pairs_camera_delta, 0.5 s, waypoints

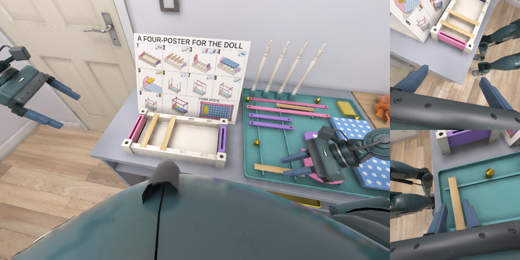R 284 113 473, -62 39 68, 16 -78 60, 33. L -379 -61 453, 57 48 67, 5 79 -61, 107. Base. Head -9 52. Camera 492, 0 -61 -79

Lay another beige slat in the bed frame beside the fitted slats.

R: position x=-4 y=+16 z=+23 rotation rx=+0.0 ry=+0.1 rz=+0.0 | L: position x=+0 y=+0 z=+0 | base forward=+0 left=+0 turn_left=+0.0
